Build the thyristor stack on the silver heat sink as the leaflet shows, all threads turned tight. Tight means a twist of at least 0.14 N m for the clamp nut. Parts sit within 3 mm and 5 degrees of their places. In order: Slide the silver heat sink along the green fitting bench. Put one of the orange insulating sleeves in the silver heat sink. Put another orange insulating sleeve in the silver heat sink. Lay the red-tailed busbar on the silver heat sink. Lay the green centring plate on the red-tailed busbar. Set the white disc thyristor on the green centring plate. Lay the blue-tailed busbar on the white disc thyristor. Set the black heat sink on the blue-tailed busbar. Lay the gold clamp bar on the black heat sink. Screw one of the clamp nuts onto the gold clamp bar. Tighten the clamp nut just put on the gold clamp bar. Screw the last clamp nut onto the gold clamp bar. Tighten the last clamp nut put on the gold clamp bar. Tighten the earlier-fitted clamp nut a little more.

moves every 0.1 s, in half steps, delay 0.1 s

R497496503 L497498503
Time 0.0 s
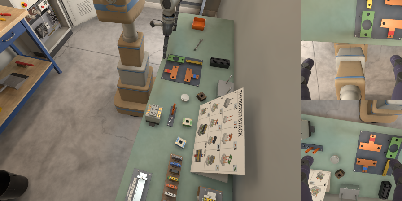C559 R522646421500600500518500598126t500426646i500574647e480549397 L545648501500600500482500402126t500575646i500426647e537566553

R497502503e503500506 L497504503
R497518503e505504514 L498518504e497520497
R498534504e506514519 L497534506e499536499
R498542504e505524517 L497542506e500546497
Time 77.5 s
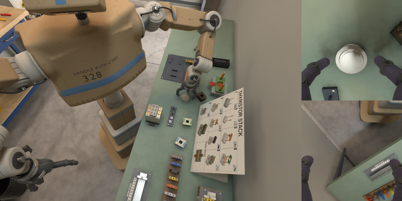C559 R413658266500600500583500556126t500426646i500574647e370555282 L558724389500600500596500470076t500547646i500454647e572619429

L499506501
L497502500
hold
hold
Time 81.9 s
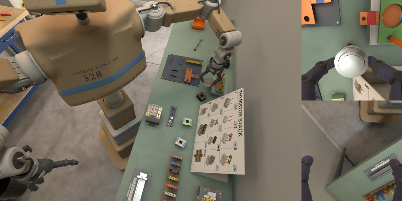C559 R413658266500600500583500556126t500426646i500574647e370555282 L595694401499600499595501470046t500532646i500469647e570605443

L582466527
L574474524
L564482522e514492454
L549488517e513490455
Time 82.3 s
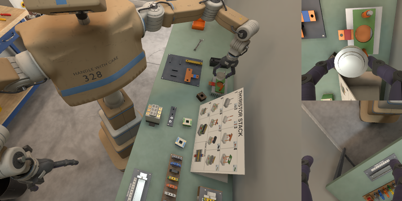C559 R413658266500600500583500556126t500426646i500574647e370555282 L612688406499600499595501470046t500532646i500469647e573604436

L536492513e513494461
L521496508e507498472
L510496505
hold
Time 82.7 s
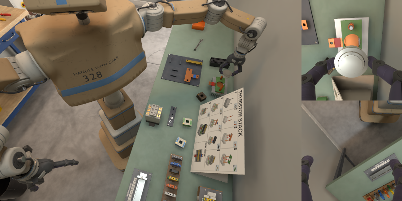C559 R413658266500600500583500556126t500426646i500574647e370555282 L620688409499600499595500470046t500532646i500469647e574603430

hold
hold
hold
hold
L494496500
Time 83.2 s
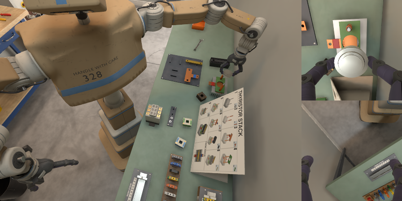C559 R413658266500600500583500556126t500426646i500574647e370555282 L620688409500600500595500470046t500532646i500469647e574603430

hold
hold
hold
L496500501
L494508503
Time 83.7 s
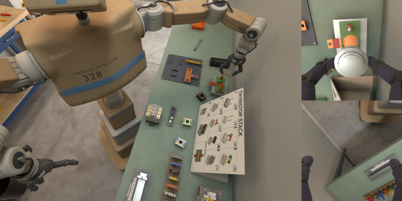C559 R413658266500600500583500556126t500426646i500574647e370555282 L620688409500600500595500470046t500532646i500469647e574603431

L494518503500498500500
L494528503
L494538503
L496544501e503514483
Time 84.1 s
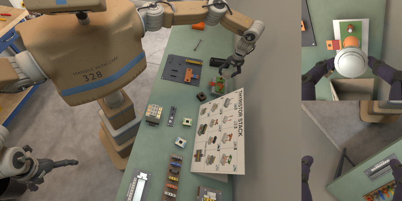C559 R413658266500600500583500556126t500426646i500574647e370555282 L619694409499600500596501471046t500532646i500469647e574606430

L496544501
L496544501
L496542501
L497536500
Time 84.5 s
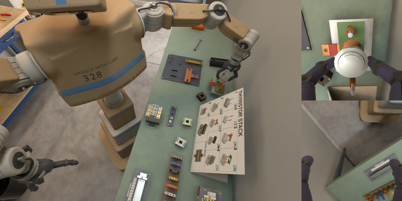C559 R413658266500600500583500556126t500426646i500574647e370555282 L619703409499600500596501471046t500532646i500469647e574608427

L497526500
L496520501
L496514501
L496510501
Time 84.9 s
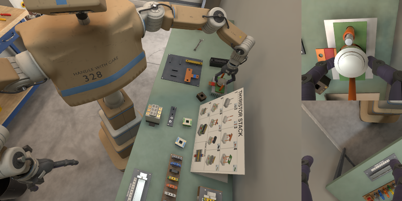C559 R413658266500600500583500556126t500426646i500574647e370555282 L619711409499600500596501471046t500532646i500469647e574613424

L496506501
L497506500
L497504500
hold
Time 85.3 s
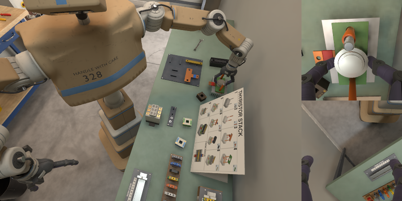C559 R413658266500600500583500556126t500426646i500574647e370555282 L619713409499600500596500471046t500532646i500469647e574615423

L496496501
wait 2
Lt500495499i500507499
Lt500501500i500501500
L497496500t500502500i500498500
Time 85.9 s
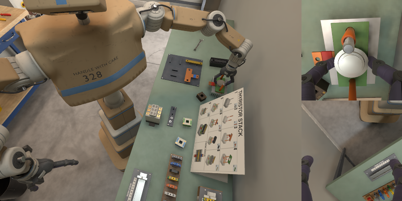C559 R413658266500600500583500556126t500426646i500574647e370555282 L619714409500600500596500471046t500532646i500469647e574615423

Lt500504500i500496500
L496496501t500510500i500490500
Lt500510500i500488499
Li500492500
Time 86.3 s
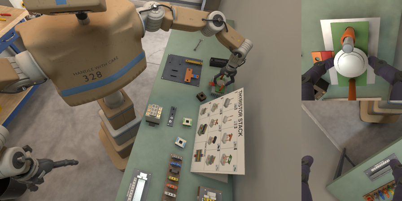C559 R413658266500600500583500556126t500426646i500574647e370555282 L619714409500600500596500471061t500539646i500462647e574615423

Lt500502500i500497500
hold
hold
L497492500
L497486500
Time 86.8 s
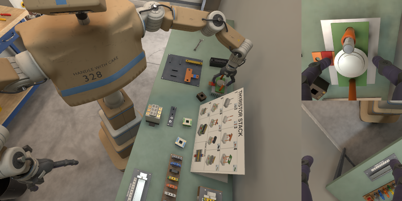C559 R413658266500600500583500556126t500426646i500574647e370555282 L619713409500600500596500471070t500543646i500457647e574615423

L496476501
L496464501
L496450501t500512500i500488500
L494438500t500521500i500479500
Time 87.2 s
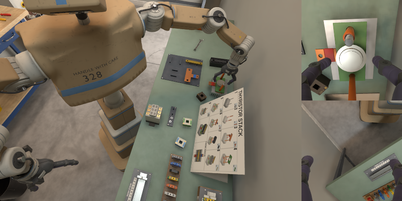C559 R413658266500600500583500556126t500426646i500574647e370555282 L619707409500600500596500471075t500546646i500455647e574611426

L491430503
L486428508
L475438515
L461450523
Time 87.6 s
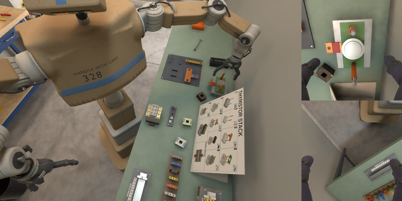C559 R413658266500600500583500556126t500426646i500574647e370555282 L617694411500600500596500471111t500564646i500436647e573604434

L448468532
L435488541
L427510548
L420528552
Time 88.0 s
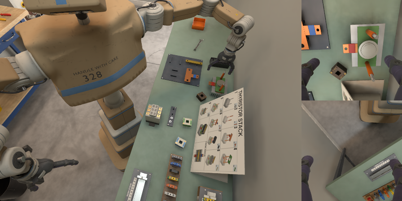C559 R413658266500600500583500556126t500426646i500574647e370555282 L605691418500600500596500471112t500564646i500436647e567603450

L417540555501498501500
L417550555
L423552549
L430548545
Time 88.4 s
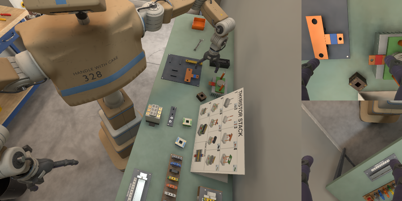C559 R413658266500600500583500556126t500426646i500574647e370555282 L589701429500600501596500472112t500564646i500436647e559602462

L439544540e473502527
L451536532
L464524523
L475514515
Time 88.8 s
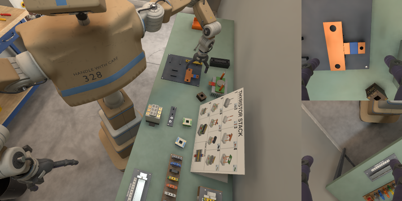C559 R413657266500600500583500556126t500426646i500574647e370556282 L579710436500600501596500472112t500564646i500436647e555602467

L484508509
hold
hold
hold
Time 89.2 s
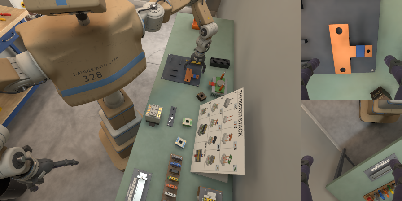C559 R413658266500600500583500556126t500426646i500574647e370556282 L577711437500600501596500472112t500564646i500436647e554602468

hold
hold
L500496500
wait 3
L497502500
L497510500
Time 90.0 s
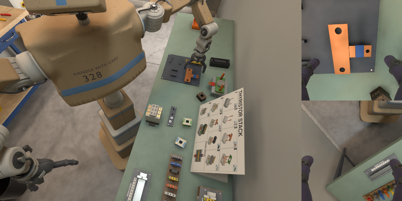C559 R413658266500600500583500556126t500426646i500574647e370556282 L578711437500600501596500472112t500564646i500436647e554602467

L497522497499500499500
L497532497
L497538497
L496540498
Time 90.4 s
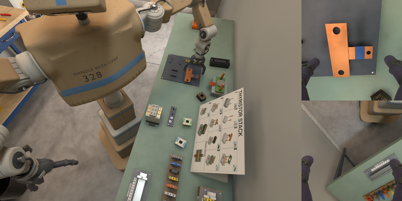C559 R413658266500600500583500556126t500426646i500574647e370556282 L578717437500600500596500472112t500564646i500436647e558604463

L497532500
L497526500499502499500
L496516501e518502481
L496508501
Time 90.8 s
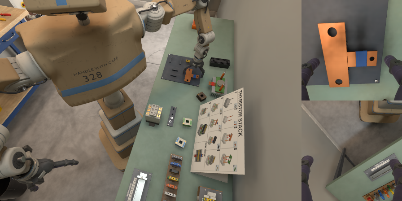C559 R413658266500600500583500556126t500426646i500574647e370555282 L577724436500600500596500471112t500564646i500436647e561605459

hold
hold
hold
Lt500492500i500504500
hold
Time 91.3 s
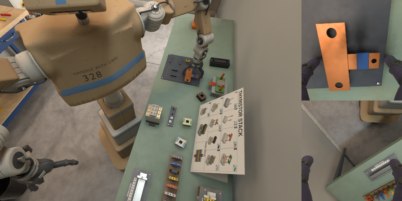C559 R413658266500600500583500556126t500426646i500574647e370555282 L577725436500600500596500471111t500564646i500436647e562605458

Lt500494500i500504500
Lt500499500i500504500
Li500504500
Lt500499500i500504500
Lt500498500i500504500
Lt500497500i500504500
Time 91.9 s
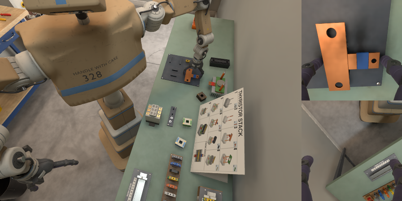C559 R413658266500600500583500556126t500426646i500574647e370555282 L577725436500600500596500471096t500557646i500444647e562605458

Lt500497500i500504500
Lt500497500i500499500
Lt500500501i500503500
Lt500497501i500509501
Lt500495500i500512500
Lt500494500
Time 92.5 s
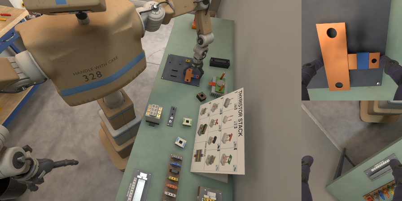C559 R413658266500600500583500556126t500426646i500574647e370555282 L577725436500600500596500471092t500555647i500447647e562605458

Lt500492500i500510500
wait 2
L499492501
L499488501
L497482500
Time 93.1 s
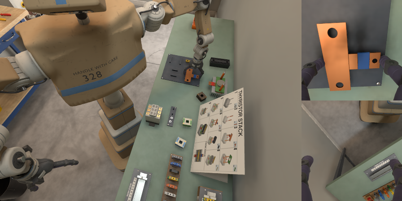C559 R413658266500600500583500556126t500426646i500574647e370555282 L577724436500600500596499471090t500554646i500447647e562605459

L497474500
L503464497
L509454495
L517446489
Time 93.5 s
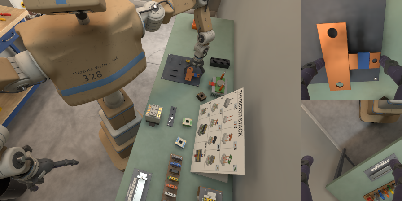C559 R413658266500600500583500556126t500426646i500574647e370555282 L578719436501600499596499471090t500554646i500447647e559602462

L527440485
L540434479
L550434475
L561432471
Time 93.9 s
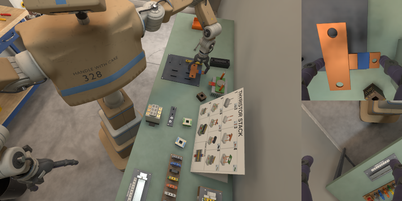C559 R413658266500600500583500556126t500426646i500574647e370555282 L585707432501600499596499471090t500554646i500447647e558601463

L565434467
L569440463
L572450463503500500500
L569464466
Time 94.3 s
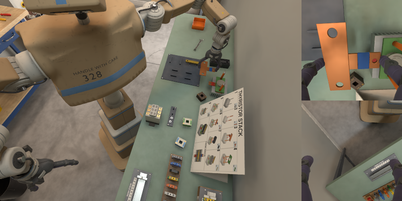C559 R413658266500600500583500556126t500426646i500574647e370555282 L597696427500600499596499471090t500554646i500447647e562601459

L563474468
L553486472
L543494479
L529498487
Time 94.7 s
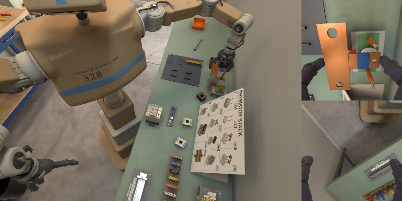C559 R413658266500600500583500556126t500426646i500574647e370555282 L611691420500600500596500471090t500554646i500447647e569604446

L519498491
hold
hold
hold
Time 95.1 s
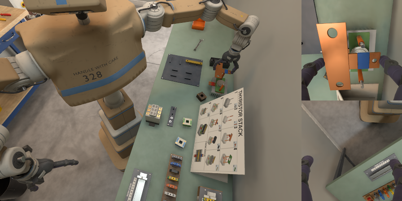C559 R413658266500600500583500556126t500426646i500574647e370555282 L616691418500600501596500471090t500554646i500447647e571605440

hold
hold
hold
hold
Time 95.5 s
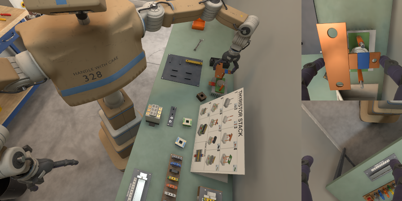C559 R413658266500600500583500556126t500426646i500574647e370555282 L616691418500600501596500471090t500554646i500447647e571605440

L499496496
L505498490
L512498481
L520498471
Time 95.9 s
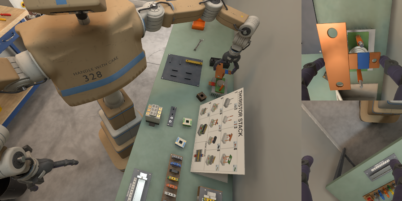C559 R413658266500600500583500556126t500426646i500574647e370555282 L617691416500600501596500471090t500554646i500447647e572606437

L525500466499502501500e517502427
L527502464e516502414
L524502470e510506420
L516504477e504508431
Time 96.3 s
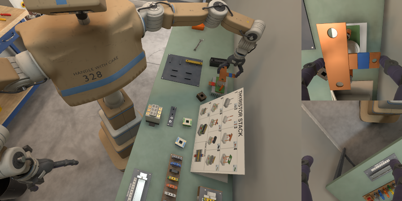C559 R413658266500600500583500556126t500426646i500574647e370555282 L623692409499600500595501470090t500554646i500447647e575606422

L509506489e500508456
L502508496e500508476
L496512501e498510486
L496514501e496512487
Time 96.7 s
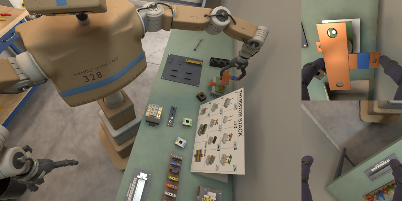C559 R413657266500600500583500556126t500426646i500574647e370555282 L626695407499600500595501470090t500554646i500447647e575608416

L493516501e499516487
L494518500e495518486
L496524501e496520481
L494528503e495528477
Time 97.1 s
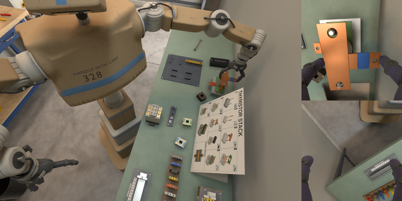C559 R413658266500600500583500556126t500426646i500574647e370555282 L626699407499600500595501470090t500554646i500447647e575611414

L494532503e494532476
L494534500e490534474
L494528500e491530478
L496522501e492526483
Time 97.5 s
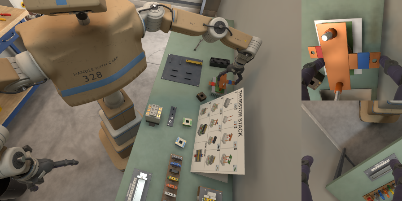C559 R413657266500600500583500556126t500426646i500574647e370555282 L625707407499600500595501470090t500554646i500447647e573618410

L496512501e495516488
L496504501e496510490
hold
hold
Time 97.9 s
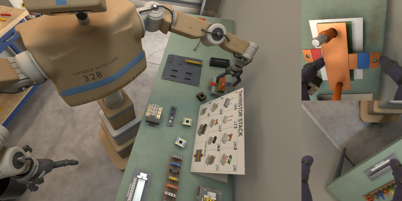C559 R413658266500600500583500556126t500426646i500574647e370555282 L625710407499600500595501470090t500554646i500447647e573620408

hold
L496498501t500496500i500505500
Lt500501500i500501500
Lt500502500i500498500
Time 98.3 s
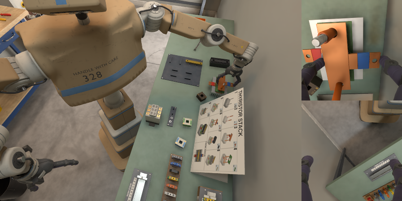C559 R413658266500600500583500556126t500426646i500574647e370555282 L625710407499600500595501470091t500555646i500447646e573620408

Lt500504500i500496500
Lt500507500i500492500
Li500491500
Lt500503500i500491500
